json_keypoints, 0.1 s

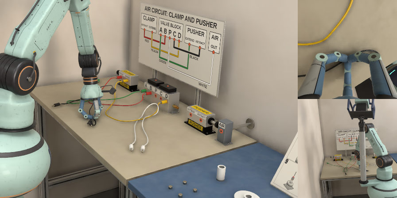R 333 153 1, -1 -20 -98, -91 -41 10, 0, tips 0 -7 133, 7 4 131, -7 5 133. Base. Camera -372 -1275 671, 53 78 -34, 83 -55 4
{"arm": {"points": [334.3, 176.9, 118.6, 341.7, 156.9, 0.1, 323.6, 148.7, 2.0], "thumb": [0.0, -6.8, 132.9], "index": [7.0, 4.2, 130.8], "middle": [-7.0, 5.3, 132.6]}, "base": [0.0, 0.0, 0.000]}

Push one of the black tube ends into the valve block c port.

{"arm": {"points": [334.2, 177.0, 126.6, 341.7, 156.8, 8.1, 323.6, 148.7, 10.0], "thumb": [0.0, -0.8, 128.8], "index": [3.3, 1.3, 127.8], "middle": [1.0, -0.6, 126.5]}}
